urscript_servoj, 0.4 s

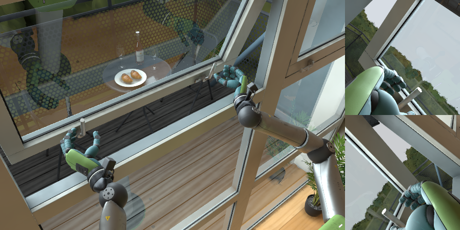R joints 114 44 -78 88 16 -81 152, 687 -329 1555, 99 8 9, 8 -100 5, 48, tips 15 15 124, 21 79 126, 4 78 125, -12 79 122, -27 80 109. L joints 126 41 -101 77 37 -36 152, 747 218 1550, 77 -63 3, -62 -76 -18, 48, tips 15 -15 125, 21 -78 126, 4 -78 125, -12 -79 122, -27 -80 109. Camera 102 454 2180, 56 -51 -66, -67 -74 0
servoj([1.9930, 0.7606, -1.3581, 1.5331, 0.2869, -1.4214, 2.6612]) # right
rq_move(127) # right
set_thumb([0.015, 0.015, 0.124]) # right
set_index([0.021, 0.079, 0.126]) # right
set_middle([0.004, 0.078, 0.125]) # right
set_ring([-0.012, 0.079, 0.122]) # right
set_little([-0.027, 0.080, 0.109]) # right
servoj([2.2001, 0.7141, -1.7662, 1.3526, 0.6444, -0.6233, 2.6456]) # left
rq_move(127) # left
set_thumb([0.015, -0.015, 0.125]) # left
set_index([0.021, -0.078, 0.126]) # left
set_middle([0.004, -0.078, 0.125]) # left
set_ring([-0.012, -0.079, 0.122]) # left
set_little([-0.027, -0.080, 0.109]) # left

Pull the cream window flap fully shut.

servoj([1.9629, 0.6699, -1.3554, 1.3680, 0.2457, -1.3358, 2.6700]) # right
rq_move(164) # right
set_thumb([0.015, 0.022, 0.124]) # right
set_index([0.021, 0.070, 0.126]) # right
set_middle([0.004, 0.070, 0.125]) # right
set_ring([-0.012, 0.071, 0.122]) # right
set_little([-0.027, 0.072, 0.109]) # right
servoj([2.1516, 0.6065, -1.7433, 1.2102, 0.6275, -0.5961, 2.6333]) # left
rq_move(166) # left
set_thumb([0.015, -0.022, 0.125]) # left
set_index([0.021, -0.068, 0.126]) # left
set_middle([0.004, -0.070, 0.125]) # left
set_ring([-0.012, -0.071, 0.122]) # left
set_little([-0.027, -0.072, 0.109]) # left
